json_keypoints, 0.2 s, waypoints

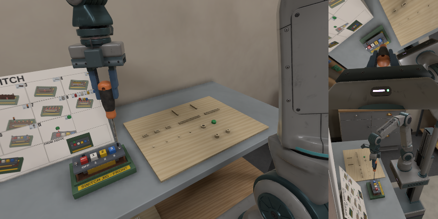R 442 215 1092, -3 1 -100, -45 -90 0, 31. Camera 14 280 1270, 77 -41 -49, -49 -87 -4
{"arm": {"points": [445.0, 213.2, 1211.6, 453.0, 237.6, 1091.7, 430.3, 192.0, 1091.7]}}

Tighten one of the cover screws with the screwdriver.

{"arm": {"points": [445.2, 216.4, 1212.1, 441.4, 237.5, 1092.2, 442.1, 195.8, 1092.1]}}
